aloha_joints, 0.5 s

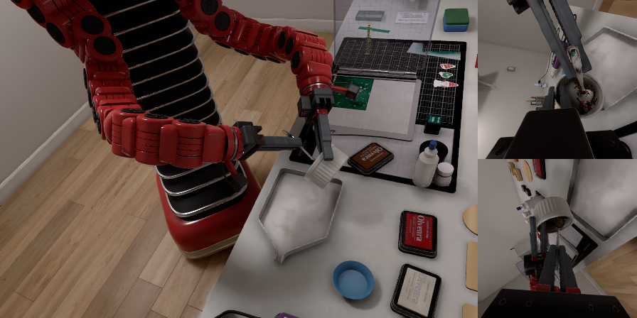R joints -38 16 20 14 -96 30 53, 604 212 131, -5 86 -51, -47 -47 -74, 7. L joints 19 4 21 28 79 -17 -103, 667 253 128, 88 -35 -32, -39 -15 -91, 9. Torso joints 605. Camera 1073 23 646, -68 10 -72, 34 92 -19
[0.334, 0.069, 0.372, 0.482, 1.383, -0.297, -1.804, 0.11, -0.661, 0.285, 0.349, 0.243, -1.677, 0.525, 0.923, 0.08, 0.605]

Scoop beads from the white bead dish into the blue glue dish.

[0.335, 0.069, 0.372, 0.483, 1.384, -0.297, -1.801, 0.00, -0.835, 0.332, 0.400, 0.251, -2.007, 0.591, 0.885, 0.00, 0.605]
